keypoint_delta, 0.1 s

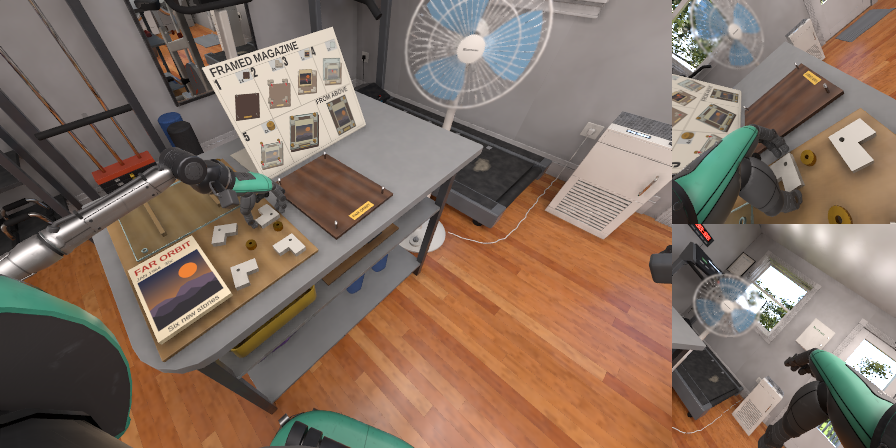R 461 293 255, 35 74 57, 28 -67 69, 96, tips 15 -12 123, 21 106 124, 4 106 125, -13 107 122, -28 104 102. L -182 466 440, 1 100 1, -71 1 -70, 57, tips 15 -11 124, 24 -83 126, 6 -83 125, -10 -40 66, -21 -40 60. Base. Head 19 42. Camera 1295, -3 75 66, 100 4 0

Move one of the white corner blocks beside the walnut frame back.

R500500500t500500500i500500500m500500500r500500500l500500500 L500507500500500500500500500t500500500i500500500m500500500r500500500l500500500 B500500500 E500499
